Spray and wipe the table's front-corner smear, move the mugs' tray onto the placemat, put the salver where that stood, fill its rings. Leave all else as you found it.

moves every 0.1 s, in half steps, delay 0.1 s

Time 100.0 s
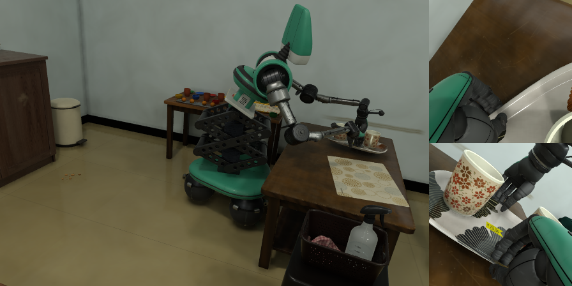C522 R711669678521594527560466573002t516538622i521554623m504556622r488557621l472559609e612637623 L737670712478594474440467427000t515452618i516438624m503438624r487437622l472440609e659615757

B495451428
B495449425
B495448425
B495450426
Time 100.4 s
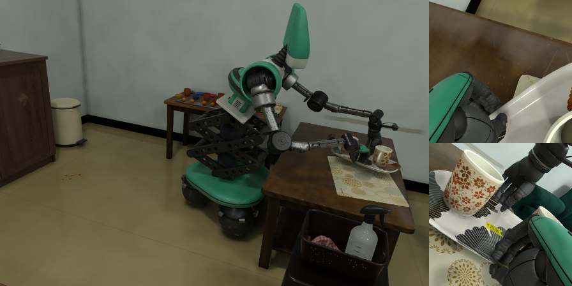C522 R692669622526594522574466558002t516537622i521554623m504556622r488557621l472559609e584637591 L726670650473594480426467442000t515452619i516438624m504438624r487437622l472440609e659615712

B496453430
B497457436
Li503525489r500506498l499501500 B497462445
B498468454
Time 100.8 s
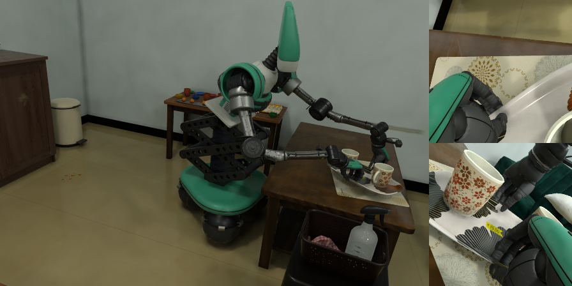C522 R668669580530594517584466543002t516537622i521554623m504556622r488557621l472559609e552637566 L706669601470594485416467457000t515452619i516438624m504438624r487437622l472440609e651615668

Lt502487493i501524489 B499476465
Ri499491496 L491494494i496520491m500513493 B499485477
B499493489
hold
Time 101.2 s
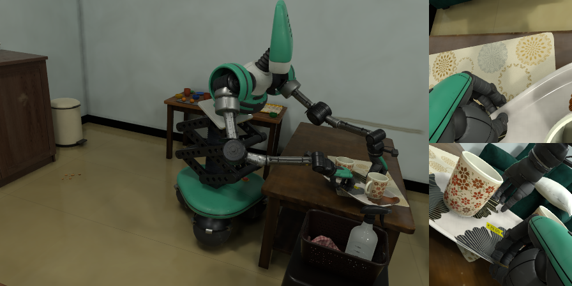C522 R649670556532594513588466533002t516537622i521554623m504556622r488557621l472559609e532637557 L689670572469594489412467467000t516452619i523439625m504438624r487437622l471439609e642615647

Lt501487494i498522490l501501500
hold
hold
hold
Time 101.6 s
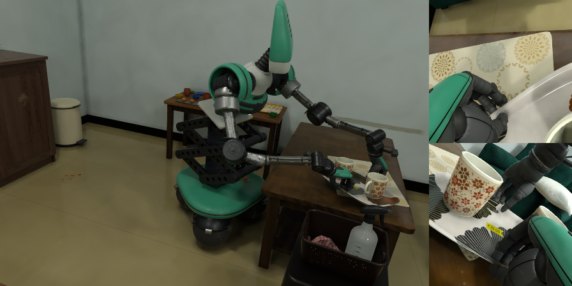C522 R649670556532594513588466533002t516537622i521554623m504556622r488557621l472559609e532637556 L689670573469594489412467467000t516452619i525439625m504438624r487437622l472439609e642615646

hold
R515492524500504500500 L500494502498504501500t501487494i494520490l502501500
R524492545500510500500 L511494515498510501500
R534492565500516500500 L522494528498516501500i496522490r501507498
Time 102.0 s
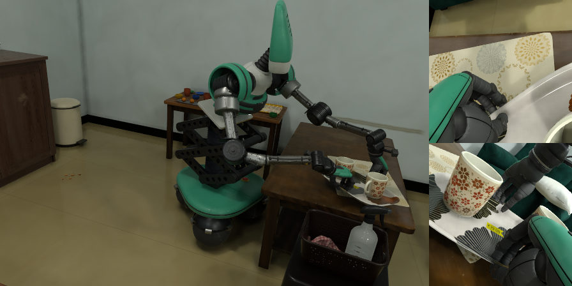C522 R650669559532594512589466531002t516538622i521553622m504555622r488557621l472559609e532637557 L691670574468594489411467469000t515452619i521439625m504438624r487437622l472439610e642615647

R540492577500520500500 L531494534500520502500
R544492584500522498500 L535494537500522502500t504488495i501524489l502502499
R544492584500524498500i500492497 L534494539500524502500
R544490584500524498500t506534481e538518558 L532494538498524501500
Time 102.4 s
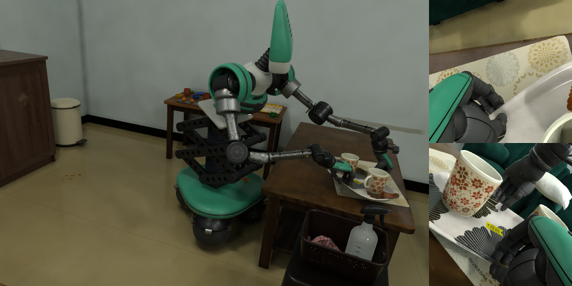C522 R658670574533594507593466517002t516538622i521553622m504556622r488557621l472559609e536641565 L700669583467594494408466482000t515452619i519439625m503438624r487437622l472440609e646616653

R546490583500524498500e543508545 L530494538498522500500
R548488583500522498500i499492497e550498534 L530494538500522500500m501514493r501507497l502500500
R548490583498522500500e554498543 L530496540500522502500t505481488i501520492m501510496r501507498l501501500
R551490582498524500500e555498562 L528494539500522502500
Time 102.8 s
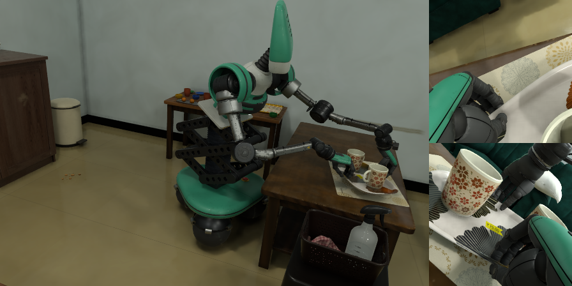C522 R666670591534594501594466502002t516537622i521553622m504556622r488557621l472559609e543644574 L709669592466594500406467498000t515451619i519438625m503438624r487437622l472440609e650616661

R551490582500524498500e559490557 L528496539500522502500
R551488582500522498500t504532484i499489495m501497499e565478540 L528496539500522502500
R550492577500522498500r500496498e569470530 L524500536500520502500
R540508557500518498500t505532483e557472521 L516516528500516502500t504484491l501503499
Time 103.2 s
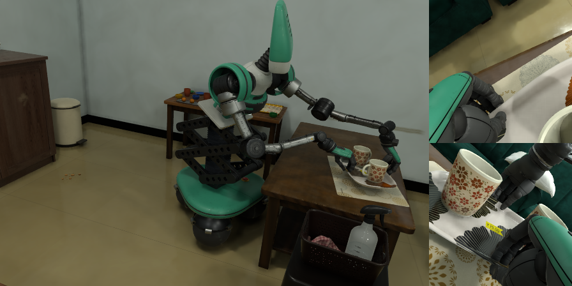C522 R675669608533594496593467486002t515537622i520552622m504555622r488557621l472559609e554642585 L717669602467594505407466515000t515449617i519437625m503437625r487436623l472439609e653614666

R527524533499510498500m500498499r500497499e538476511 L506530518500510500500
R515532514e525482498 L496536507
R509528504500502500500i501491496e519484490 L492534500
R509520498t506533482e515488489 L490526500
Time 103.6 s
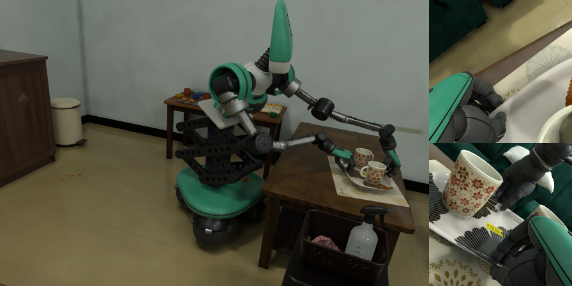C522 R679676614533594493592466480002t515536623i519552622m505555622r488555620l472559609e562638587 L720676605468594507408467521000t515450618i519437625m503437625r487436623l472439609e653614667

R509510496t504525489i500493497m500499499r500499500e512488491 L490516500t503487493i501516494m501508497r501506498l501502500
Rt501509497i499498499m500499500e512488491 L488506499t501495498i500506499m500503499r500502499l500501500
R509494498t499500500i499501500m500501500r500501500 L486502499t500501500i500499500m500499500r500499500l500499500
R506492499t500500499i499502500m500502500r500502500l500502500e511490488 L491502496i499499500m500499500r500499500l500498500
